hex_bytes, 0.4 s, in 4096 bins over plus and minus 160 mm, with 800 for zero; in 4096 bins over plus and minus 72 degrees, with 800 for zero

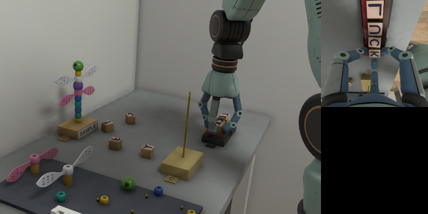R 166 364 897, 0 100 2, 60 2 -80, 30, tips 0 -25 146, 22 13 146, -16 9 144. Base. Camera 407, 2 34 94, 100 -7 0

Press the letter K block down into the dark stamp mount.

8187F16AE800800800BA38007F180080A80080D7A983381F800800800
